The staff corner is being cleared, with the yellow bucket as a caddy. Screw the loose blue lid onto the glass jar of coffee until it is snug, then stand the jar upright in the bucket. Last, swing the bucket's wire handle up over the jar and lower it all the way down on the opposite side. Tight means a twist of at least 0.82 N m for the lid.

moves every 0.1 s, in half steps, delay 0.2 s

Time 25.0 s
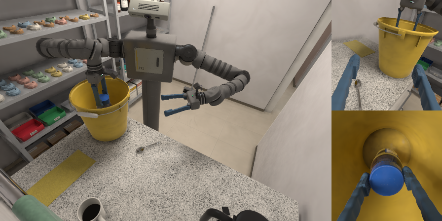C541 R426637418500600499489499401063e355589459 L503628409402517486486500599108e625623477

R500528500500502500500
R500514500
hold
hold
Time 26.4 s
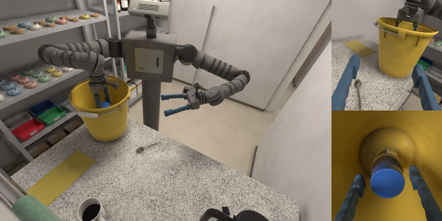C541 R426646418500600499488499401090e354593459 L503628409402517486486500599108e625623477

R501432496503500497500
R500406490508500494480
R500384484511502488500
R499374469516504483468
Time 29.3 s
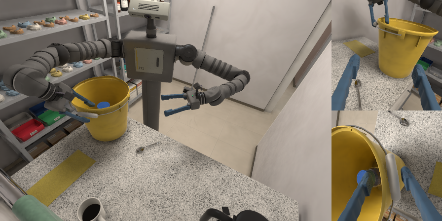C541 R422625387545582534489543411058e374586445 L503628409402517487486500599108e625623477

R501438504497498505500
R500428510491496510500
R500420518486494515500
R502416529483492519494
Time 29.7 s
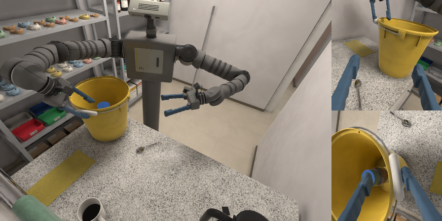C541 R422618388544583534489542410058e375580445 L503628409402517486486500599108e625623477

R503414542481492522500
R504416552480492526466
R506422563477492530500
R508428574476492532479
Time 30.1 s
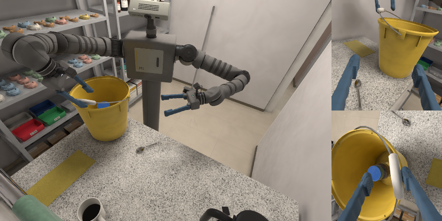C541 R423604392533590527488533406050e374570450 L503628409402517487486500599108e625623477

R510442582474492533500
R511454589474494531500
R513468595477496530500e469472546
R513478597479498528500
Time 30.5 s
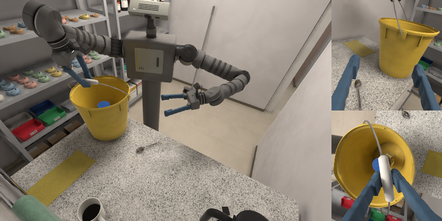C541 R424594403516597515488517402017e370561459 L503628409402517487486500599108e625623477

R514490600479498528500
R514500602482498527510
R514512600482500527500
R511522595482500527523
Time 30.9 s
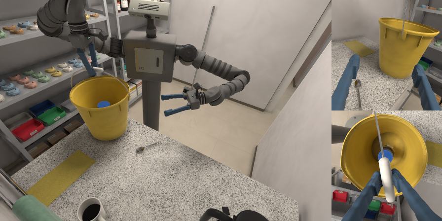C541 R426590419500600502488502401017e365557465 L503628409402517487486500599108e625623477

R511532587480502526500e496484519
R511542578480502526524e501482515
R509550570482504525500
R509556559482504525500
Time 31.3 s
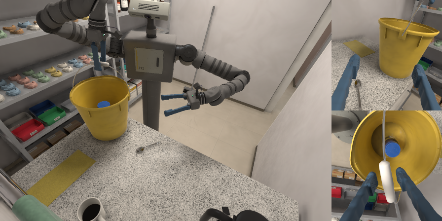C541 R428594433485599491488489401045e364555468 L503628409402517487486500599108e625623477

R505558550483504523500
R502558544483504521500
R502556537485504519500
R501554533488504518500
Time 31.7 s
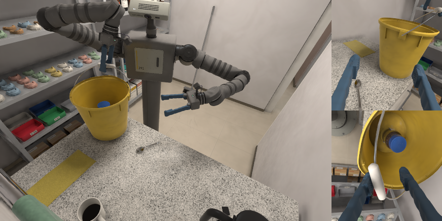C541 R429602443472594481488477403052e367554467 L503628409402517487486500599108e625623477

R502554527488504518500
R501554523488504516500
R500556518489504514500
R501558513491504512500
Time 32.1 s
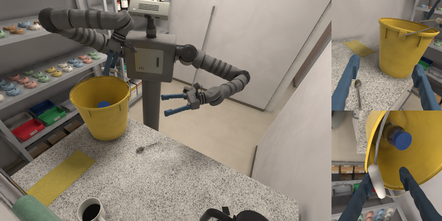C541 R430611448462589474489468406052e372554462 L503628409402517487486500599108e625623477

R500556508
R501554504497502505500
R500546502
R500536500
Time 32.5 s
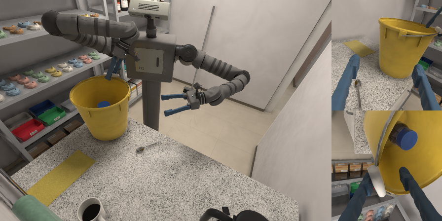C541 R430620450456585471489463408052e377557456 L503628409402517486486500599108e625623477

R500522500
R500512500
hold
hold
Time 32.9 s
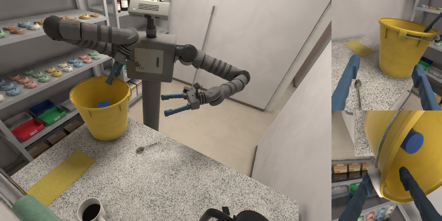C541 R430625450455584471489462408052e378560453 L503628409402517486486500599108e625623477

hold
R505488505500500500503
R512474511500500498506
R521452517504500499500
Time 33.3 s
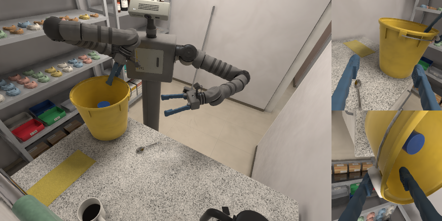C541 R430626450455585471489462408052e378560453 L503628409402517486486500599108e625623477

R525434518511500498500
R521420509523500497500
R511410496536500496500e489440555
R503404486545500494500e486434569
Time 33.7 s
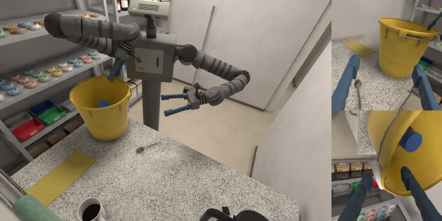C541 R433617452456586475489467406058e380555456 L503628409402517486486500599108e625623477

R501404480548500495500e495426575
R500416482542500495500e507436561
R500436484532500495500e514450544
R498460491519500496500e511470525
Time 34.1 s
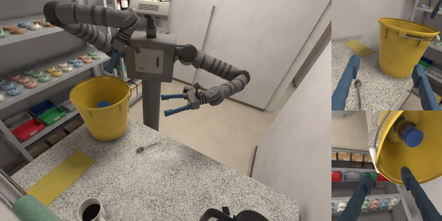C541 R433602450459591497488491401058e378544466 L503628409402517486486500599108e625623477

R499480496
hold
hold
hold
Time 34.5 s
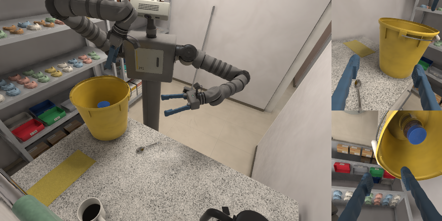C541 R433597449460592505488500401058e379541470 L503628409402517486486500599108e625623477

hold
hold
hold
hold
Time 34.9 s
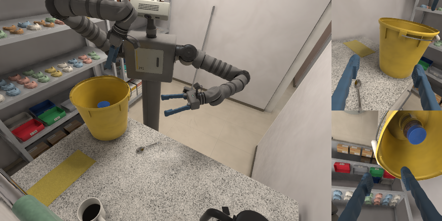C541 R433597449460592505488500401058e380541470 L503628409402517486486500599108e625623477

hold
hold
hold
hold
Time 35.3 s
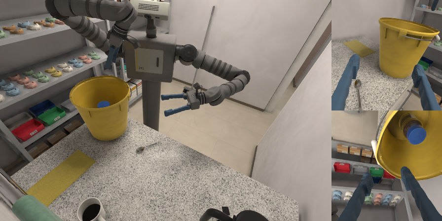C541 R433597449460592505488500401058e380541470 L503628409402517486486500599108e625623477

done
